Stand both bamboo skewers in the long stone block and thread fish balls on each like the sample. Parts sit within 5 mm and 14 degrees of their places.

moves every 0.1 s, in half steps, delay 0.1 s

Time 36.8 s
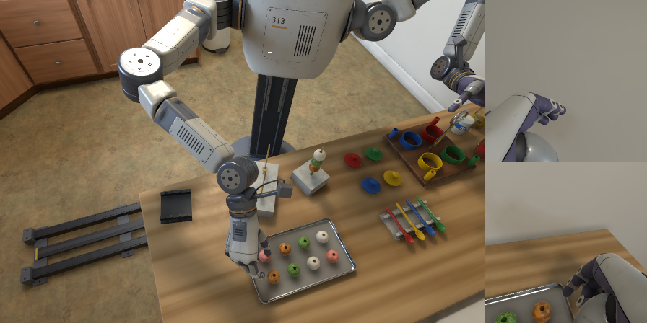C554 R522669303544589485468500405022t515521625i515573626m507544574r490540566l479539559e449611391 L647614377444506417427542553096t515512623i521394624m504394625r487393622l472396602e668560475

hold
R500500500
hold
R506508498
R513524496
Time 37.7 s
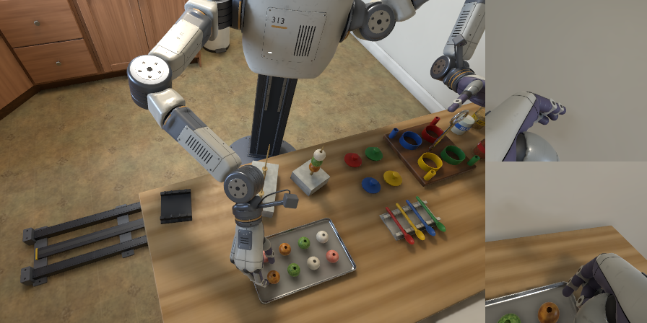C554 R526677301543589485467500405022t515521625i515573626m507544574r490540566l479539559e456616388 L647614377444506417427542553096t515512623i521394624m504394625r487393622l472396602e668560475

R513528494t500508500i500494500
R508516498
R502508499i500494500
Rt500502499i500498499
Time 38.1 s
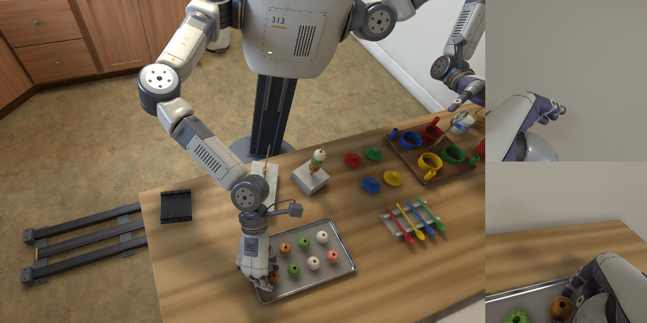C554 R528682300543589485467500405015t515526625i515569626m507544574r490540566l479539559e458619388 L647614377444506417427542553096t515512623i521394624m504394625r487393622l472396602e668560475

Rt500506498i501494498m500500499r500500499l500500499
Rt500507498i501493498m500500497r500500497l500500497
hold
R502496499m500500497r500500497
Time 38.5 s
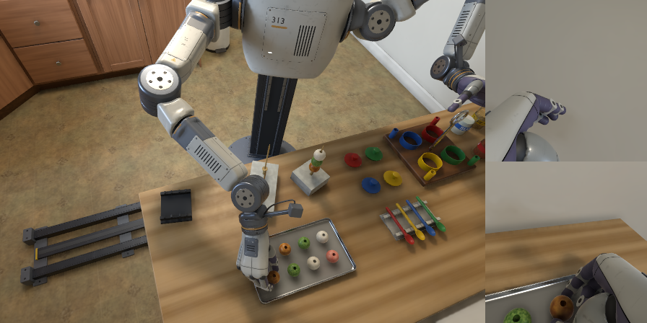C554 R528682300543589485467500406013t515527624i515568625m507544572r490540564l479539557e458619388 L647614377444506417427542553096t515512623i521394624m504394625r487393622l472396602e668560475

R501474502m500500497r500500497l500500498
R500448506t501506499m500500497l500501498
R494424523500498500500
R490416543501496502500m500500497r499501498l500501498
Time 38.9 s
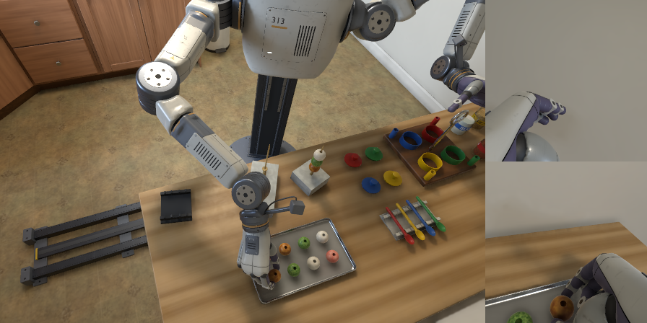C554 R528677300543589485467500406013t515528624i515568625m507544569r491540561l479540555e457616388 L647614377444506417427542553096t515512623i521394624m504394625r487393622l472396602e668560475

R485418561501494502500
R484424572501494502500
R481426577501492502500
R483428576502492501500
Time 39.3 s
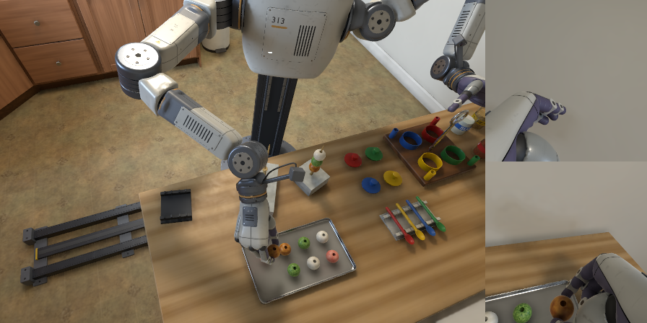C554 R526659313543589486471499404013t515528624i515568625m507544566r490541559l478541553e444605394 L647614377444506417427542553096t515512623i521394624m504394625r487393622l472396602e668560475

R484430578503494503500e452452535
R484430578501494504500e457454536
R483436582501492502500e456460540
R480444587502492501500e451464546
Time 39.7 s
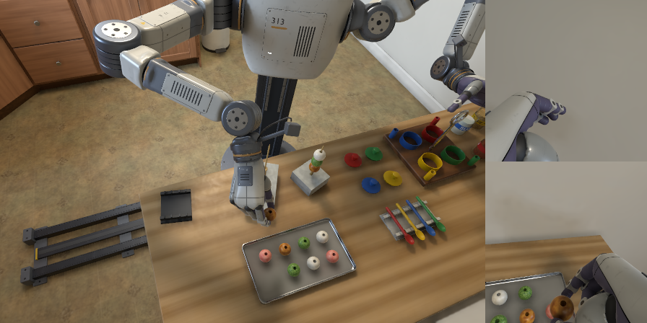C554 R522645329541590488475499403013t515528624i515568625m507544566r490541559l478541553e435596401 L647614377444506417427542553096t515512623i521394624m504394625r487393622l472396602e668560475

R480458592502494501500
R480472592502494501500
R484488578502494501500
R486498558
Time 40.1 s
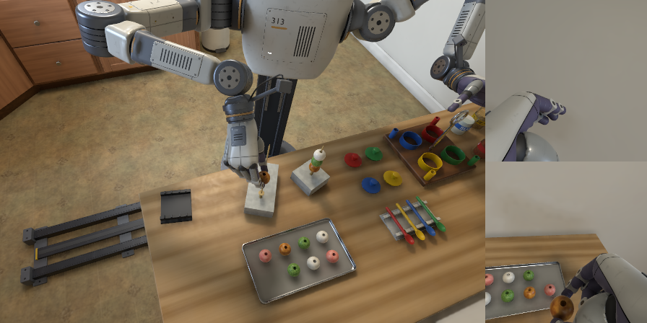C554 R518637347541591491479500402013t515528624i515568625m507544566r490541559l478541553e426592410 L647614377444506417427542553096t515512623i521394624m504394625r487393622l472396602e668560475

R493502531501498502500
hold
hold
hold
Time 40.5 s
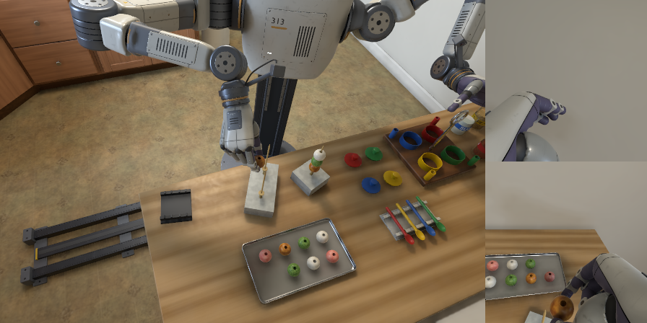C554 R517637353540591491480499402013t515528624i515568625m507544566r490541559l478541553e424592412 L647614377444506417427542553096t515512623i521394624m504394625r487393622l472396602e668560475

R512504498501498498500
R524508497503498495500
R526512496502500493500
R520512496
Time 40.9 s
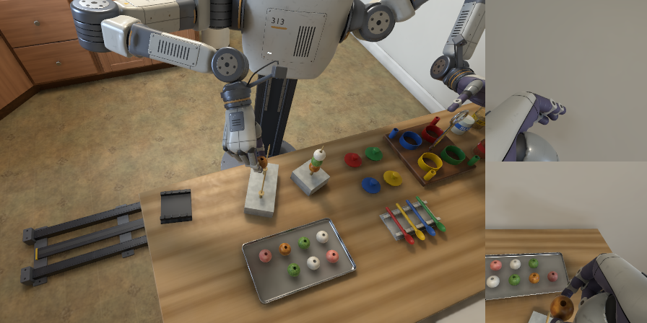C554 R520638353542590493481501402013t515528624i515568625m507544566r490541559l478541553e426593410 L647614377444506417427542553096t515512623i521394624m504394625r487393622l472396602e668560475

R511514497
R504518499
R500528500
R501536502
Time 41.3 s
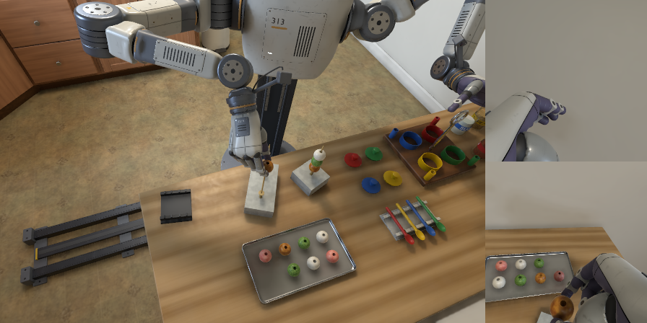C554 R522642352544590493481501402013t515528624i515568625m507544566r490541559l478541553e427596409 L647614377444506417427542553096t515512623i521394624m504394625r487393622l472396602e668560475

R501550502
R501564502e502532493
R501580502e500538494
R500584500e504542493
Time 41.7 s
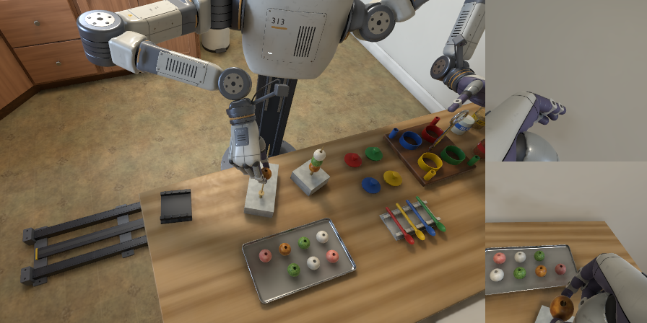C554 R522653352544590493481501402013t515528624i515568625m507544566r490541559l478541553e427602407 L647614377444506417427542553096t515512623i521394624m504394625r487393622l472396602e668560475

R500570500e501542496
R500550500e503530495
R500534500e501516498
R500522500
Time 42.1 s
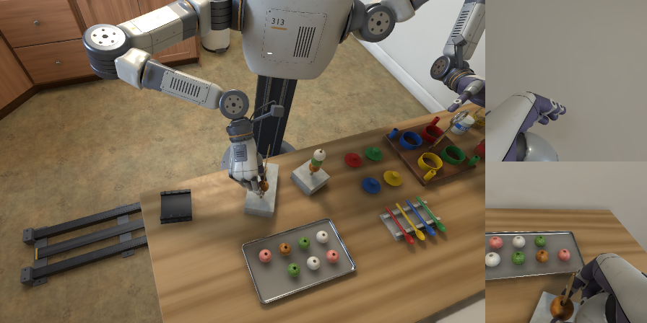C554 R522665352544590493481501402013t515528624i515568625m507544566r490541559l478541553e428608407 L647614377444506417427542553096t515512623i521394624m504394625r487393622l472396602e668560475

R500512500
R500506500
hold
hold
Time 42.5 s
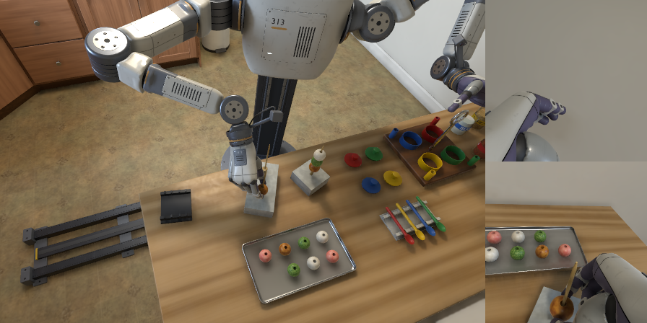C554 R522668352544590492481501402013t515528624i515568625m507544566r490541559l478541553e428609406 L647614377444506417427542553096t515512623i521394624m504394625r487393622l472396602e668560475

hold
Rt500503500i500497500
R500498500t500499500i500499500
Rt500498500i500502500
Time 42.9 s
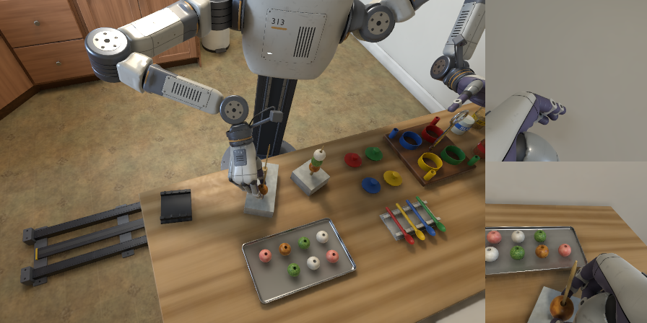C554 R522668352544590492481501402014t515527625i515568625m507544566r490541559l478541553e428609406 L647614377444506417427542553096t515512623i521394624m504394625r487393622l472396602e668560475

R500492500t500496500i500504500
R500470500t500497500i500504500
R500440500t500496500m500500501r500500501l500500501
R500410500500502500500m500500504r500500502l500500502
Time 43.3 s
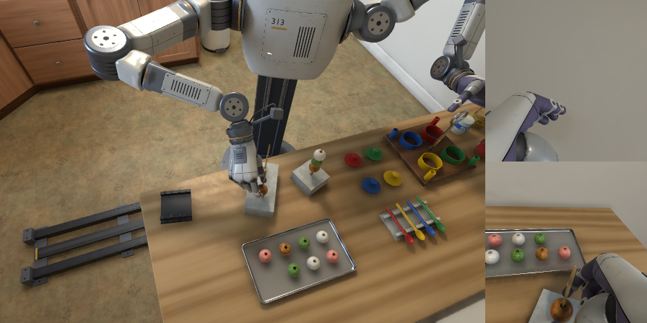C554 R522662352544590492481501402020t515523625i515572625m507544566r490541559l478541554e428606407 L647614377444506417427542553096t515512623i521394624m504394625r487393622l472396602e668560475

R501396498501502502500m500500506
R508394479501502502500m499500506r500500502l500500502
R514410456501502502500r500500502
R522456427501502502500r500500502l500500502e543468468
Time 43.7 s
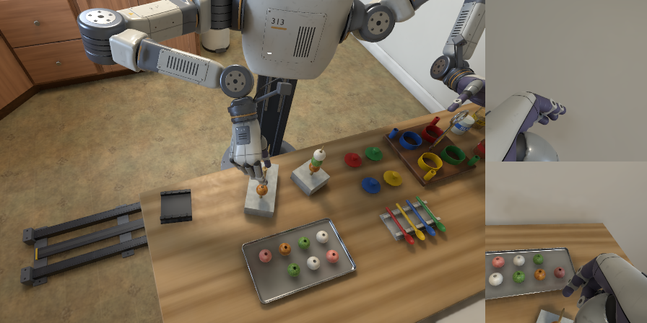C554 R523644350543590492479501402022t515521625i515573625m506544573r490541562l478541556e428597407 L647614377444506417427542553096t515512623i521394624m504394625r487393622l472396602e668560475

R529506408499502502500m500500501r500500502
R531544401499502502500r500500502
R529564403501504502500r500500502l501500501
R527574408499504502500r500500502
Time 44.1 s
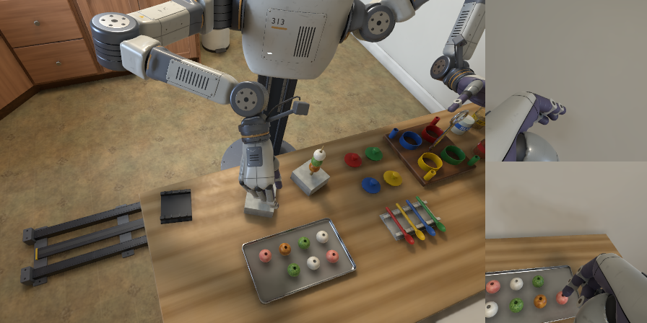C554 R529647330541591492478501403022t515521625i515573625m506544574r490540565l478541558e441597397 L647614377444506417427542553096t515512623i521394624m504394625r487393622l472396602e668560475

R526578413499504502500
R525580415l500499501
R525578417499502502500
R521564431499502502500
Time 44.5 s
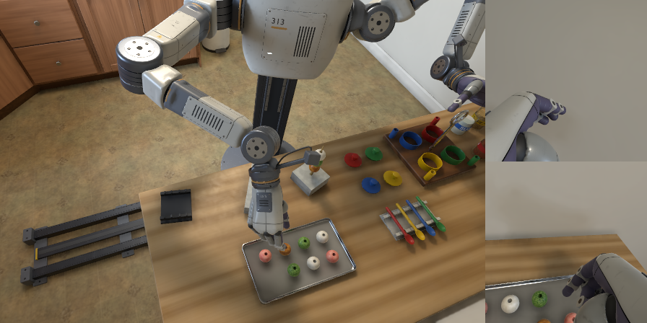C554 R534662313539591491476501403022t515521625i515573625m506544574r490540566l478540559e453606389 L647614377444506417427542553096t515512623i521394624m504394625r487393622l472396602e668560475

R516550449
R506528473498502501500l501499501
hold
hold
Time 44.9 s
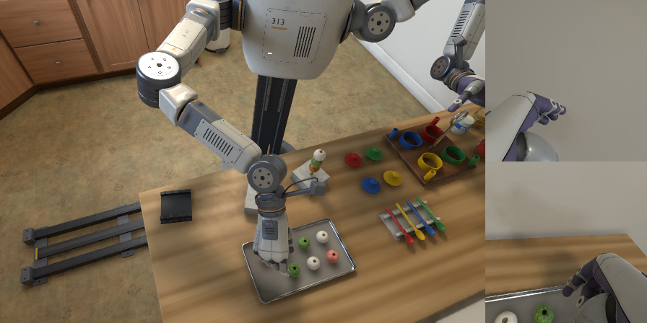C554 R536669306539592491475501403022t515521625i515573625m506544574r490540566l479539559e460610387 L647614377444506417427542553096t515512623i521394624m504394625r487393622l472396602e668560475

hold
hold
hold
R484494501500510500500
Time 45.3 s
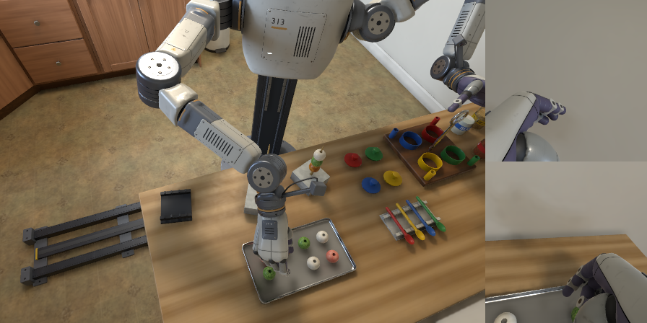C554 R536669306539592490475500403022t515521625i515573625m506544574r490540566l479539560e460610387 L647614377444506417427542553096t515512623i521394624m504394625r487393622l472396602e668560475

R466488500500522500500
R450488500500530500500
R446496502501534502500
R451508502501530502500
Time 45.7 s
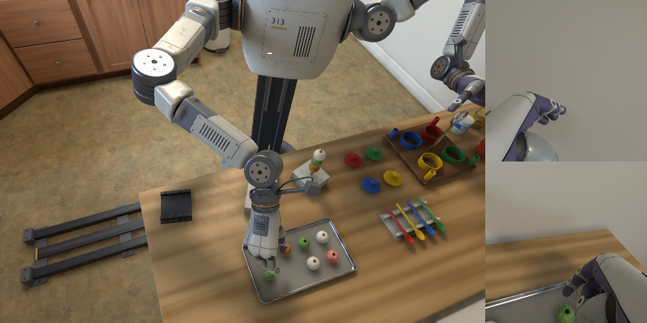C554 R529667306537592484461500408022t515521625i515573625m506544574r490540566l479539560e457609387 L647614377444506417427542553096t515512623i521394624m504394625r487393622l472396602e668560475

R466514500500524500500
R481512499
hold
hold
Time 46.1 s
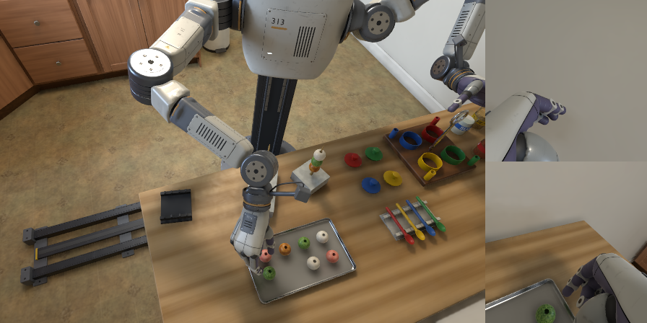C554 R522669305534592479448500415022t515521625i515573625m506544574r490540566l479539560e455609388 L647614377444506417427542553096t515512623i521394624m504394625r487393622l472396602e668560475

hold
R503514497
R506532492
R511546488
R513548488
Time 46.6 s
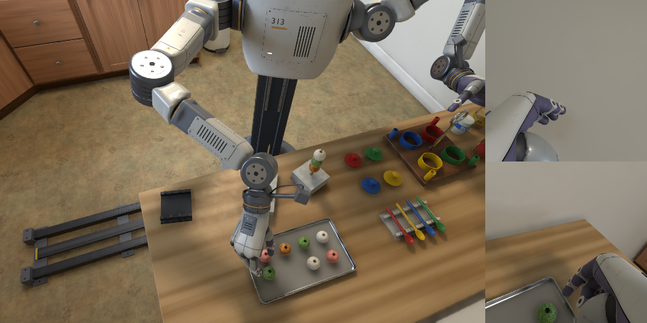C554 R523673305534592479448500414022t515521625i515573625m506544574r490540566l479539560e457612388 L647614377444506417427542553096t515512623i521394624m504394625r487393622l472396602e668560475

R516544489
R512536492t501506500i500495500
R509524495
R503514497i500495500
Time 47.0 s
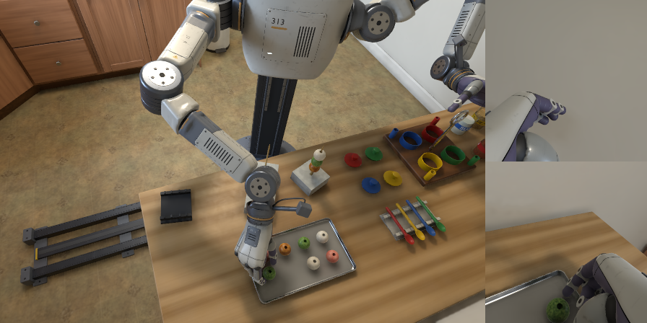C554 R526681303534592480448500414018t515524625i515571625m506544574r490540566l479539560e461617387 L647614377444506417427542553096t515512623i521394624m504394625r487393622l472396602e668560475

Rt500505500i500495500
Rt500502499i500497499
Rt500506498i501494498m500500498r500500498l500501498
Rm500500497r500500497l501500497
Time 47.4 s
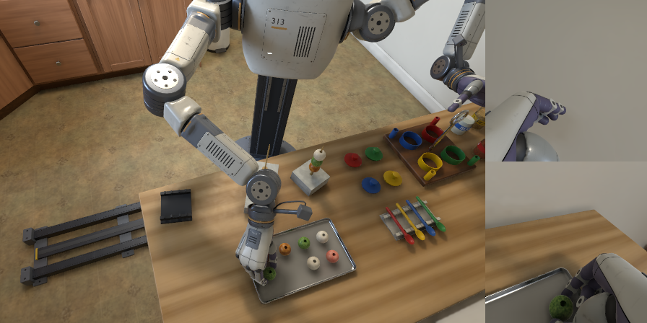C554 R526682302534592479448500414014t515526625i515568625m506544574r490540566l479539560e461617387 L647614377444506417427542553096t515512623i521394624m504394625r487393622l472396602e668560475

Rt500507499m500500497l501500497
R501482502t500506499m500500497r500500497l500500497
R499454504m500500497r500500497
R498424520500498500500m500500497l500501498e475448506
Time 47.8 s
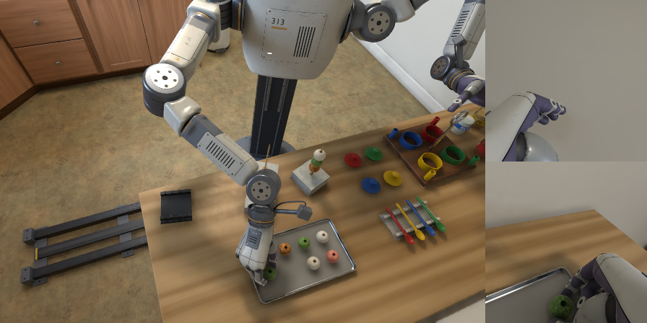C554 R526680302534592479448500414013t515528624i516568625m506544570r490540562l479539556e461615387 L647614377444506417427542553096t515512623i521394624m504394625r487393622l472396602e668560475

R492410544500496500500
R489408566500494500500m500500498r500501498l500501499
R484412580500494500500
R484414584500492500500
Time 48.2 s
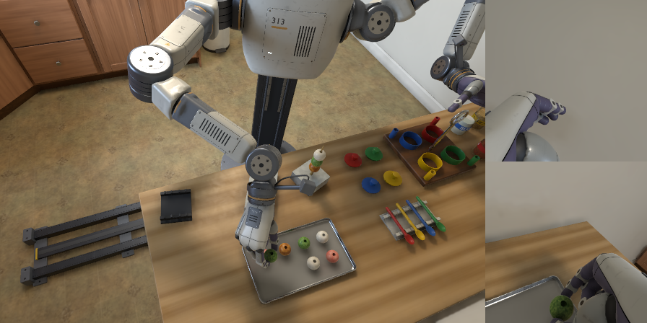C554 R525663312535592480451499413013t515528624i516568625m506544567r490541560l478540554e450603391 L647614377444506417427542553096t515512623i521394624m504394625r487393622l472396602e668560475

R486416586502492499500
R487420588502492499500
R486424592501492498500
R483436597499492498500
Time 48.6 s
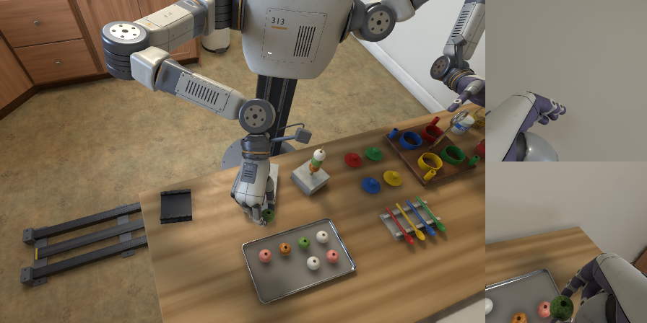C554 R522646330536592482455500411013t515528624i516568625m506544566r490541559l478540554e439595398 L647614377444506417427542553096t515512623i521394624m504394625r487393622l472396602e668560475

R481450604500492500500
R481470598502492499500
R486486584502494499500
R491498553
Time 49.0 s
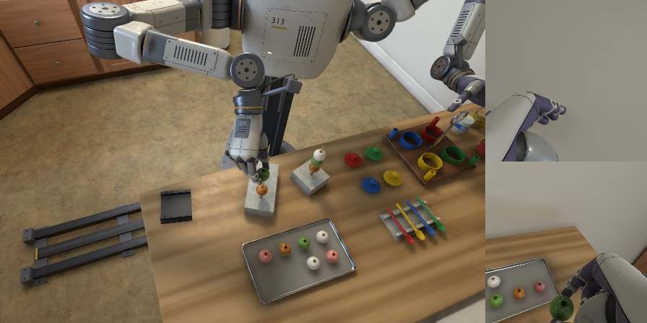C554 R518637349538591483460500409013t515528624i516568625m506544566r490541559l478540554e430591406 L647614377444506417427542553096t515512623i521394624m504394625r487393622l472396602e668560475

R497504526
Rt502506499r500501499e497496503
hold
hold
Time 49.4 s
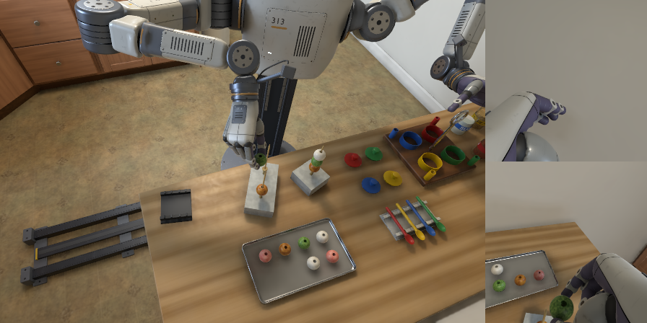C554 R518638355538591484460500408013t516528624i516568625m506544566r490542559l478540554e429591408 L647614377444506417427542553096t515512623i521394624m504394625r487393622l472396602e668560475

R510502493
R521506487502498501500
R523512487
R518514490
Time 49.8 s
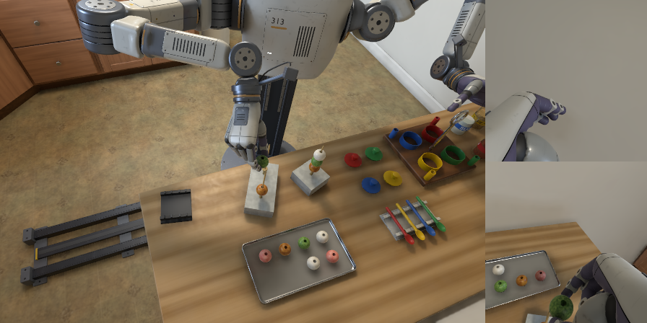C554 R520638353537592485461501408013t516528624i516568625m506544566r490542559l478540554e432591405 L647614377444506417427542553096t515512623i521394624m504394625r487393622l472396602e668560475

R509514495
R504516499
R500522500
R501528502t499505499
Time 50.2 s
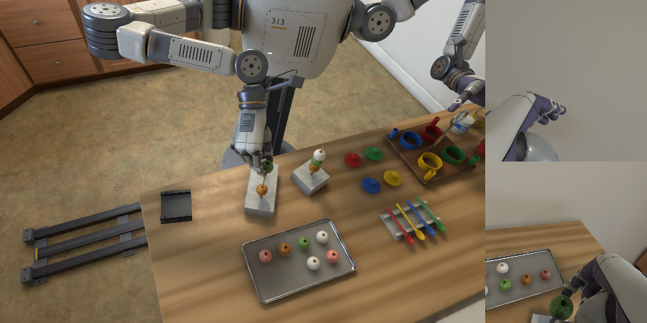C554 R522642352537592485461501408013t516528624i516568625m506544566r490542559l478540554e433593403 L647614377444506417427542553096t515512623i521394624m504394625r487393622l472396602e668560475

R501536502
R502546501
R502556501
R501560502e506528492
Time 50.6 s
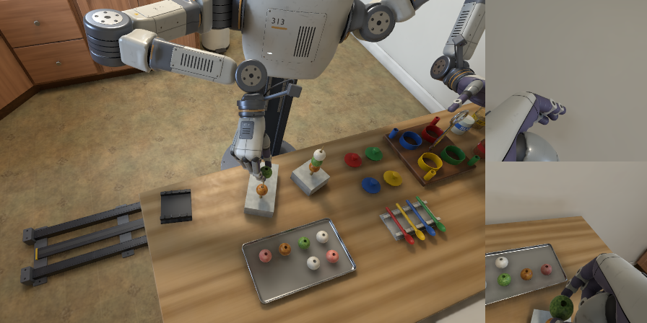C554 R522649352537592485461501408013t515528624i516568625m506544566r490542559l478540554e434598402 L647614377444506417427542553096t515512623i521394624m504394625r487393622l472396602e668560475

R500552500e505518494
R500536500e503514497
R500524500e499516498
R498518501
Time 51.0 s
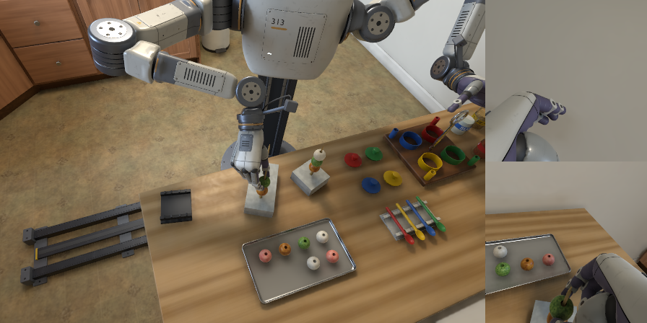C554 R522659352537592485461501408013t515528624i516568625m506544566r490542559l478540554e434601401 L647614377444506417427542553096t515512623i521394624m504394625r487393622l472396602e667560476

R499512498500502500500
R500508500
hold
hold
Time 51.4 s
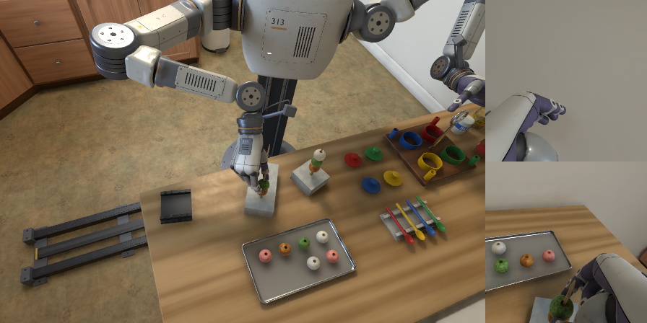C554 R522661352537592485461501408013t515528624i516568625m506544566r490542559l478540554e434602401 L647614377444506417427542553096t515512623i521394624m504394625r487393622l472396602e668560475

R498500501
hold
Rt501506499
Rt501505499i500496500
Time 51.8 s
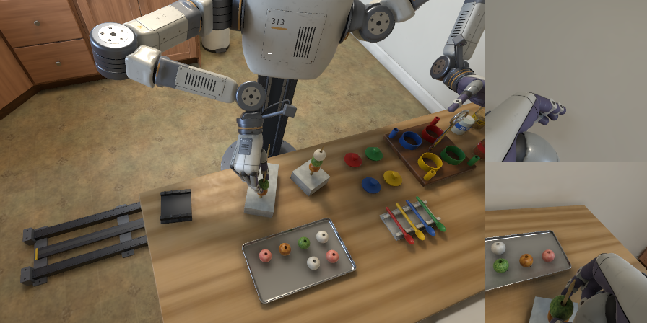C554 R522661352537592485460501408013t515528624i516568625m506544566r490542559l478540554e434603401 L647614377444506417427542553096t515512623i521394624m504394625r487393622l472396602e668560475

Rt500502500i500498500
R500498500t500499500i500501500
Rt500497500i501503500
R500494500t500496500i500504500
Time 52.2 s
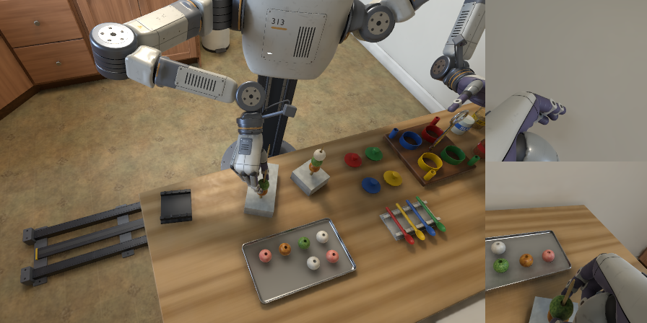C554 R522661352537592485461501408014t515527625i515569625m506544566r490542559l478540554e434602401 L647614377444506417427542553096t515512623i521394624m504394625r487393622l472396602e668560475

R500472500500498500500
R502444499t500496500i499500500m500500503r500500502l500500502
R505414496500498500500i499500500m500500505r500500503
R512400492501496502500m500500506r500500504
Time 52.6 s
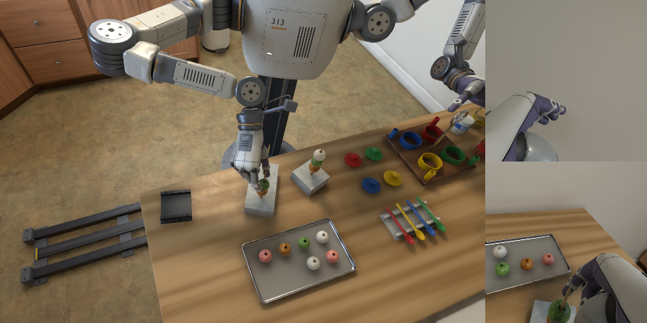C554 R522654352537592485461501408020t515523625i515572625m506544568r490542560l478540555e434597402 L647614377444506417427542553096t515512623i521394624m504394625r487393622l472396602e668560475

R539424471501494502500i500501500m500500502r500500502l500500502
R569464452501494502500t500499500m500500502r500500502e565476458
R584516439500494500500m500500502r500500502l500500502e580500447
R584548439500494500500
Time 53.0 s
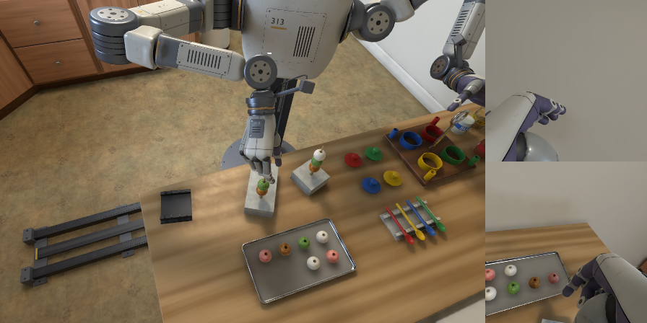C554 R531641346537592487465501406022t515521624i515573625m506543572r490542563l478540557e444592396 L647614377444506417427542553096t515512623i521394624m504394625r487393622l472396602e668560475

R576574446500494500500
R570582450498496501500r500499501
R565586453498496501500l501499501
R563584454498496501500r500499501
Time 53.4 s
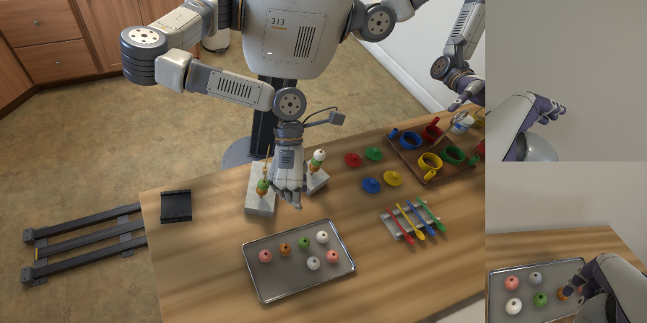C554 R547655335537592488468501405022t515521624i515573625m506543574r490541565l478540558e460600387 L647614377444506417427542553096t515512623i521394624m504394625r487393622l472396602e668560475

R553570461498496501500r500499501
R541556471
R522530483
hold
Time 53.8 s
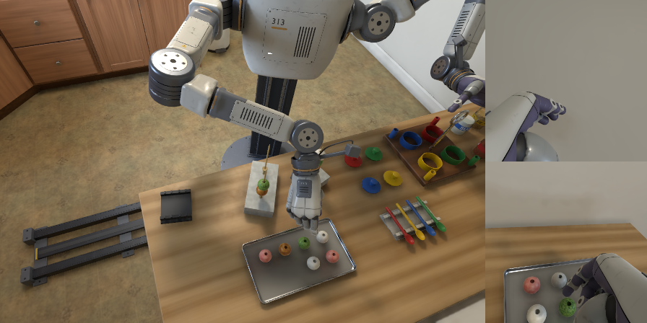C554 R556667328536592489470500404022t515521624i515573625m506543574r490540566l479539559e468606384 L647614377444506417427542553096t515512623i521394624m504394625r487393622l472396602e668560475

R500502500
R498502501500498500500
hold
hold
